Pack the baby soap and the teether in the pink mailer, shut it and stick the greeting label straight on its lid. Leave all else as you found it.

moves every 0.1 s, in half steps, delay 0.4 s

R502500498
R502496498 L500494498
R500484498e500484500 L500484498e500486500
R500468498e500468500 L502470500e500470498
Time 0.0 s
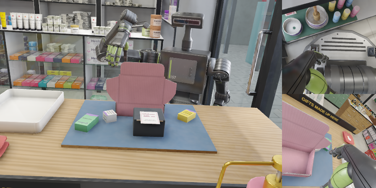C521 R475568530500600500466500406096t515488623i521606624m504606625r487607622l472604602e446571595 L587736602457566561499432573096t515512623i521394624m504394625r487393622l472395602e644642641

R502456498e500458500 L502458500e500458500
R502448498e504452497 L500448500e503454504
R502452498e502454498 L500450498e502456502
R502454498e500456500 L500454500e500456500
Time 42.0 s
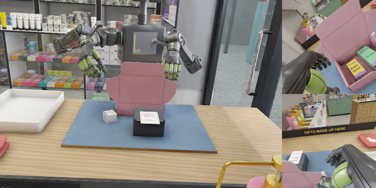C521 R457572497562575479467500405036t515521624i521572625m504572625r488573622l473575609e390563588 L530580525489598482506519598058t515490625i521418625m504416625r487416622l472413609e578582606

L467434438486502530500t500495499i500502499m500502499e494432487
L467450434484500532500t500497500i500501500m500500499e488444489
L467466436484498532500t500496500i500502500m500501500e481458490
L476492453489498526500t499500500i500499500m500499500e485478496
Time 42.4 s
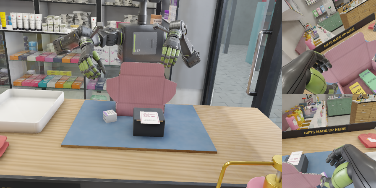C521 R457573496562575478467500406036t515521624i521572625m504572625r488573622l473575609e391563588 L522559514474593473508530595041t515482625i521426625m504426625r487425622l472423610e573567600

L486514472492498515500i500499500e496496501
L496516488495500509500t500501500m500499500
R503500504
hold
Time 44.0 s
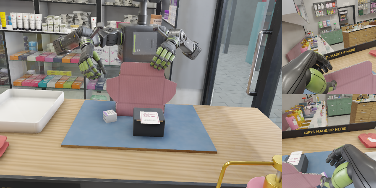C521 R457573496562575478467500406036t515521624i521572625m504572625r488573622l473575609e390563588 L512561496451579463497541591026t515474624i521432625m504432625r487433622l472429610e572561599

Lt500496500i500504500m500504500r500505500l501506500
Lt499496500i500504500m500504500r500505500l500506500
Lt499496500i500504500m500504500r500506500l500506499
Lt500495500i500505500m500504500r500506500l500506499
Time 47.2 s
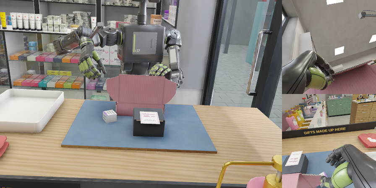C521 R457573496562575478467500406036t515521624i521572625m504572625r488573622l473575609e391564587 L511575507452505412501600505001t514461624i521447625m505444625r487442624l472444610e557610620

L501462508533500502500i500485499m500491500r501490498l500484498
L499458520528502500500i500496500l500495499e535464477
L501454534522500499500i500501501r500501499l500499500e536468483
L505456540520500501500l500502501e525476489
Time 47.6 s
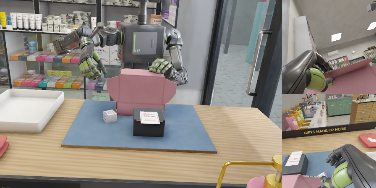C521 R457573496562575478467500406036t515521624i521572625m504572625r488573622l473575609e391563587 L511571507452526416499595530015t514468625i521439625m505436625r487436624l473438610e565608619

L521458519523496505500e518470483
L539464493530492510500l500501500e519456475
L550468479534492512500e516448472
L549474477534492512500e521442473
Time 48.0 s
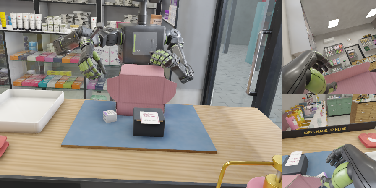C521 R457573496562575478467500406036t515521624i521572625m504572625r488573622l473575609e391563587 L512562511452544424498586551037t515479624i521427625m505427625r488426622l473424609e573600615

L545480478534492514500e525438474
L543488476534492514500e527434478
L543498476534492514500e518442481
L541506476534492514500
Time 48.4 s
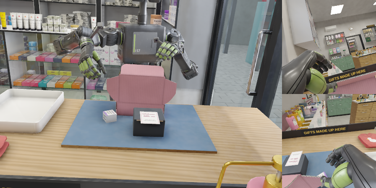C521 R457573496562575478467500406036t515521624i521572625m504572625r488573622l473575609e391563588 L520556510452557433489572569036t515479624i521427626m505427625r488427622l473425609e577590610

L543516476534494514500
L546520480534494514500
L550524483534494516500
L552528485532494516500
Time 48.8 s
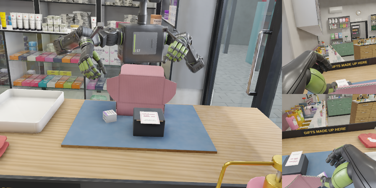C521 R457573496562575478467500406036t515521624i521572625m504572625r488573622l473575609e390563588 L529555505449567446478551583036t515479624i521427626m505427625r488427622l473425609e581578606

L552534485532494516500
L545540486532494514500
L523540489526496511500
L503538494515498506500
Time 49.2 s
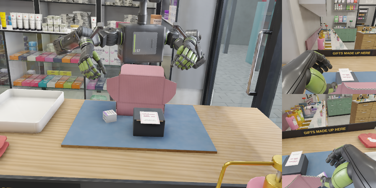C521 R457573496562575478467500406036t515521624i521572625m504572625r488573622l473575609e390563588 L538560501443572462469524592036t515479624i521427626m505427625r488427622l473425609e581572604

L496522499506498503500
hold
R503496504
L503498504
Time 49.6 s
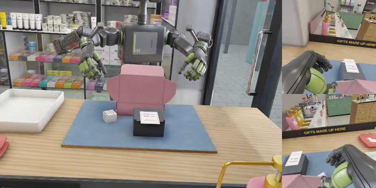C521 R457573496562575478467500406036t515521624i521572625m504572625r488573622l473575609e390563588 L545568498437573474465503594036t515479624i521427626m505427625r488427622l473425609e580569603

hold
hold
R523518509500504500500t500506500i500495500m500496500r500495500l500496500 L478518501500502500500t500495500i500506500m499505500r500505500l500505500
R544538512500506500500 L458536500500506500500
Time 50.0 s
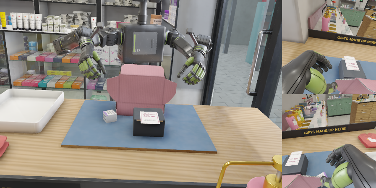C521 R457573496562575478467500406036t515521624i521572625m504572625r488573622l473575609e390563588 L545571498436573476465500594036t515479624i521427626m505427625r488427622l473425609e579569602

R546540510t500506500i500495500m500496500r500495500l500495500 L456538500t500495500i500506500m500505500r500505500l500505500
R535528505500502500500t500505500i500495500m500496500r500495500l500495500 L468528500500502500500t500496500i500506500m500505500r500505500l500505500
R521514505t500504500i500495500m500496500r500495500l500495500 L482514502t500496500i500506500m500505500r500505500l500505500
Rt500504500i500495500m500496500r500495500l500495500 Lt500496500i500506500m500505500r500505500l500505500
Rt500504500i500495500m500496500r500495500l500495500 Lt500496500i500506500m500505500r500505500l500505500
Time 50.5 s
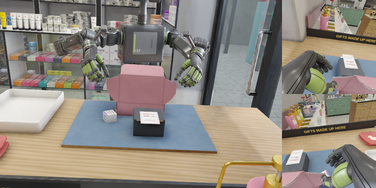C521 R463578498562575477465500406028t515526624i521568625m504569625r488569622l472571609e392566586 L539577497436573478467500594028t515475624i521433626m504432625r488431622l473429609e575572602

Rt500504500i500495500m500496500r500495500l500495500 Lt500496500i500506500m500505500r500505500l500505500
Rt500504500i500494500m500496500r500495500l500495500 Lt500495500i500507500m500505500r500505500l500505500
Rt499505500i500494500m500496501r500495500l500494500 Lt500495500i500507500m500506500r500505500l500505500
Rt499505500i500494500m500496501r500495500l500494500 Lt500495500m500506500r500505500l500505500
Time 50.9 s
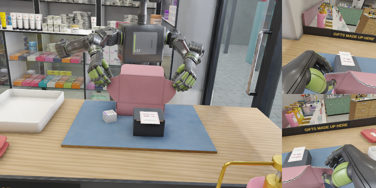C521 R466581498561575476464500407019t515530624i521563625m504565625r488564622l472566609e393567586 L535580497436573478467500594018t515471624i521439626m504437625r488436622l473434609e574574602

Rt500503500i500494500m500495500r500495500l500494500 Lt500495500m500506500r500505500l500505500
Rt500499500m500494500r500495500 Lt500498500i500503499m500502499r500506500l500506500
R501498504500502500500t500502499i500498499m500499499r500494500l501495500 L501498506t500493497i499506498m500502498r500508500l500507500
R503498508500506500500t501510497i499496498m500499499 L499498510500492500500t501487495i499509497m501504497
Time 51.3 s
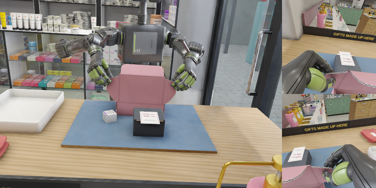C521 R466581498561575476464500407008t515535625i521556626m504560625r488558622l472559609e393567586 L535580497436573478467500594006t515465625i521446626m504443626r488442622l473441609e574573602

R506498513500512502500t502517494i499494497m500499498r500498499 L496498517500484500500t502482493i499510496m501505498r501503498
R509498521500516500500t502521493i499494497m500496498r500497498 L495498523500478500500r501505498
R511498523500520500500i500494497r500496498 L491498525500474502500
R513498524500522500500i499493497r501496498l500499500 L487498524500474502500r501505498
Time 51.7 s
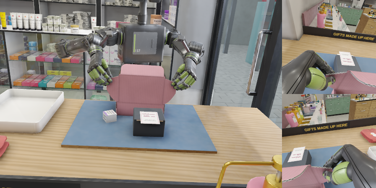C521 R466581498561575476464500407003t515536625i521551626m504555626r488552622l472553610e393567586 L535580497436573478467500595001t515464625i521450626m504446626r487449622l472448610e574574602

R517498524500522500500 L485498524500474502500r501505497e496514503
R521498521500522498500r501495498 L481498523502472502500t502483494i499510496e490510501
R527498521500522498500 L479498521500472502500e481508496
R529498518500520500500 L474498518500474502500
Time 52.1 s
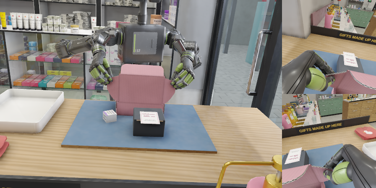C521 R466581501557576468451500413000t514538624i521550625m504555624r487552622l473551609e394568585 L535580501441573466451500587000t515463624i521451625m505447625r487450623l473451609e576580605

R530498516500520500500 L472498516500474500500i498513494r501502499
R534498514500520498500e538504471 L470498514500474500500i498513495r500500501e472492490
R536500511500520498500i500489496r500501501 L465500513500476500500e478480487
R538500511500518500500t501516494r500499500 L463500511500476502500m499500500r500501500e478474485
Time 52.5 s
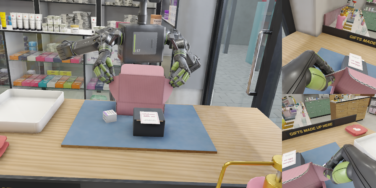C521 R468581505551576458437500423000t514539624i520551626m504554624r487549622l473550609e398569581 L533580504449573455434500575000t516461624i522448626m505448625r487452621l473451609e574582605

R538502511500516500500 L465502511500478502500e476474485
R529508518496510501500 L474508520496488501500t497485494m500501499e497490496
R520516530490500499500 L482516531488498500500e523508509
R517522536486496500500t497517493 L487524538484504500500e533526518
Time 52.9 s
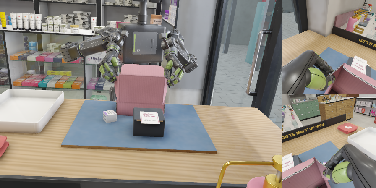C521 R472581506544575451426500433000t516539625i520553626m504552623r488547621l473550609e404570577 L529579506458573446421501562000t518461624i522446627m505449624r488453622l473451609e571581603

R515526536486494500500 L487528540484506502500e527536521
R515532534486494500500 L489532536486506502500
R514534532488494500500t496518493 L488536534486506502500t496485494
R514536528490494501500 L488538530486506500500
